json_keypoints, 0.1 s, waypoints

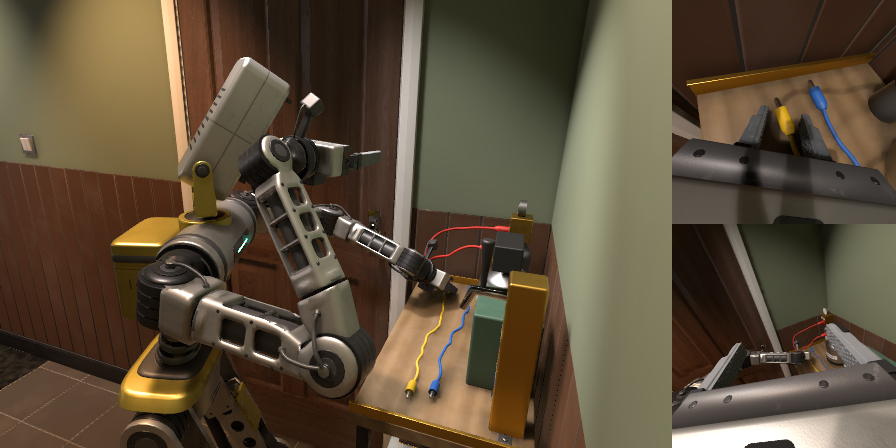R 324 -47 487, 52 85 -7, 85 -52 -4, 110. L 619 375 17, 60 52 -60, 66 -76 0, 43. Base. Camera 347 -840 621, -5 95 -32, 100 5 0
{"right": {"points": [261.7, -148.7, 495.9, 268.7, -12.5, 490.3, 379.4, -80.5, 484.7]}, "left": {"points": [546.3, 312.0, 88.8, 639.3, 351.2, 16.8, 598.2, 398.4, 16.7]}, "base": [0.0, 0.0, 0.000]}

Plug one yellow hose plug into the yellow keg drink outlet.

{"right": {"points": [261.8, -149.3, 496.1, 268.9, -13.1, 490.5, 379.5, -81.1, 484.9]}, "left": {"points": [546.9, 311.8, 89.8, 626.2, 366.2, 17.1, 611.5, 383.3, 17.3]}, "base": [-0.1, 0.0, 0.000]}
